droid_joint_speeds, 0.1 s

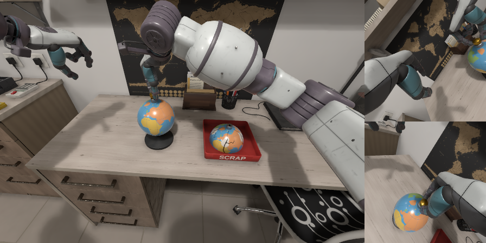R joints 113 30 -63 105 55 -93 54, 781 -1 254, -1 -1 -100, 98 20 -1, 11, tips 20 35 153, 24 78 155, 9 55 88. L joints 96 48 -33 107 61 -72 -2, 839 242 341, 43 1 -90, -71 62 -33, 27, tips 21 -25 153, 22 -91 155, 8 -54 93. Torso joints 317. Base. Camera 253 -16 528, 76 -14 -63, -18 -98 0

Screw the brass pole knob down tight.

[0.00, 0.00, 0.00, -0.01, 0.00, 0.00, 0.00, 0.87, 0.000, -0.026, 0.000, 0.004, 0.024, 0.000, 0.000, 0.000, 0.000, 0.00, 0.00, 0.00, -0.01, 0.00, 0.00, 0.00, 0.78, 0.000, 0.000, 0.000, 0.000, 0.000, 0.000, 0.000, 0.000, 0.000, 0.000, 0.000, 0.000, 0.00]
